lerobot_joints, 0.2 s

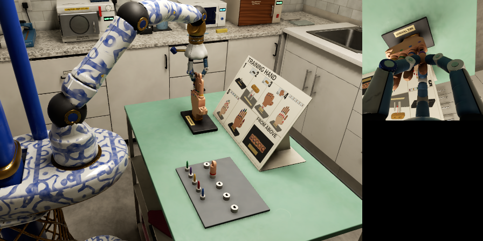R joints -15 39 20 67 -13 74 -6, 562 254 191, 1 1 -100, 77 64 2, 10, tips 0 -13 146, 12 7 146, -11 7 146. Torso joints 541. Base. Camera 133 -892 715, 26 82 -52, 95 -30 1
{"j1.pos": -15.4, "j2.pos": 39.3, "j3.pos": 19.9, "j4.pos": 67.2, "j5.pos": -12.6, "j6.pos": 74.5, "j7.pos": -5.6, "grip.pos": 7, "thumb_x.pos": 0.0, "thumb_y.pos": -13.0, "thumb_z.pos": 146.1, "index_x.pos": 11.6, "index_y.pos": 6.6, "index_z.pos": 145.9, "middle_x.pos": -11.4, "middle_y.pos": 6.8, "middle_z.pos": 146.0, "t1.pos": 540.7, "forward.pos": 0.0, "left.pos": 0.0, "turn_left.pos": 0.0}

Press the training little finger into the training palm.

{"j1.pos": -15.1, "j2.pos": 38.7, "j3.pos": 19.9, "j4.pos": 69.4, "j5.pos": -12.6, "j6.pos": 72.3, "j7.pos": -5.6, "grip.pos": 0, "thumb_x.pos": 0.0, "thumb_y.pos": -5.5, "thumb_z.pos": 142.3, "index_x.pos": 2.1, "index_y.pos": 1.1, "index_z.pos": 140.5, "middle_x.pos": -1.9, "middle_y.pos": 1.2, "middle_z.pos": 140.5, "t1.pos": 540.7, "forward.pos": -0.1, "left.pos": 0.0, "turn_left.pos": 0.0}
